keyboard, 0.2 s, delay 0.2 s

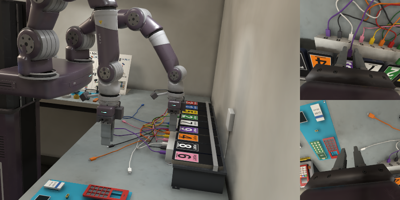R -109 384 884, 0 100 0, 15 0 99, 25. L 128 423 1149, 2 100 -1, 15 0 99, 22. Base. Camera 523, 2 26 96, 100 -8 0

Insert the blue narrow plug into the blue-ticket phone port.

L> a11 r12 w17 q2
